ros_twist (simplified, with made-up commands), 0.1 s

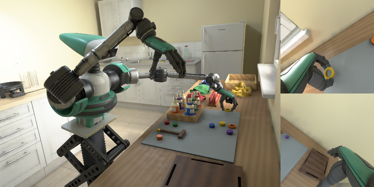R 534 -141 380, -1 0 -100, 100 0 -1, 96, tips 15 -12 123, 21 106 124, 4 106 125, -13 107 122, -28 104 102. L 696 464 40, 1 0 -100, -98 -18 -1, 33, tips 15 -22 124, 24 -69 125, 6 -70 125, -10 -40 62, -21 -39 56. Base. Camera 789 -793 509, -48 84 -27, 88 47 -8

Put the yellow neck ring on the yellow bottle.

right_twist: {linear: {x: 0.000, y: 0.000, z: 0.000}, angular: {x: 0.00, y: 0.00, z: 0.00}}
right_gripper: {position: 0.096}
right_thumb: {thumb_x: 0.000, thumb_y: 0.000, thumb_z: 0.000}
right_index: {index_x: 0.000, index_y: 0.000, index_z: 0.000}
right_middle: {middle_x: 0.000, middle_y: 0.000, middle_z: 0.000}
right_ring: {ring_x: 0.000, ring_y: 0.000, ring_z: 0.000}
right_little: {little_x: 0.000, little_y: 0.000, little_z: 0.000}
left_twist: {linear: {x: 0.001, y: 0.003, z: 0.227}, angular: {x: 0.00, y: 0.00, z: 0.00}}
left_gripper: {position: 0.018}
left_thumb: {thumb_x: 0.000, thumb_y: 0.000, thumb_z: 0.000}
left_index: {index_x: 0.000, index_y: 0.000, index_z: 0.000}
left_middle: {middle_x: 0.000, middle_y: 0.000, middle_z: 0.000}
left_ring: {ring_x: 0.001, ring_y: 0.001, ring_z: -0.018}
left_little: {little_x: -0.005, little_y: 0.000, little_z: -0.015}
cmd_vel: {linear: {x: 0.000, y: 0.000}, angular: {z: 0.00}}
